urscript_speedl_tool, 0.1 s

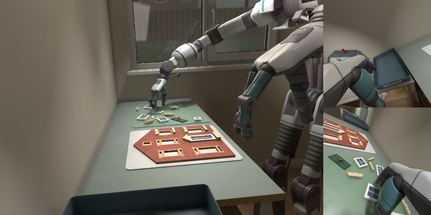R -32 356 1386, 0 100 -1, -63 0 -77, 65, tips 21 15 153, 30 100 155, 5 101 154. L 201 136 376, 0 100 0, 95 0 30, 119, tips 21 13 152, 30 -130 154, 6 -130 154. Base. Camera 418, -1 26 96, 100 5 0

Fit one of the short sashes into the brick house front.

speedl(in_tool([-0.225, -0.076, 0.000, -0.02, 0.01, -0.43]), a=5) # right
rq_move(116) # right
set_thumb([0.000, 0.000, 0.000]) # right
set_index([0.000, 0.000, 0.000]) # right
set_middle([0.000, 0.000, 0.000]) # right
speedl(in_tool([0.000, 0.000, 0.000, 0.00, 0.00, 0.00]), a=5) # left
rq_move(0) # left
set_thumb([0.000, 0.000, 0.000]) # left
set_index([0.000, 0.000, 0.000]) # left
set_middle([0.000, 0.000, 0.000]) # left
set_base([0.000, 0.000, 0.00])
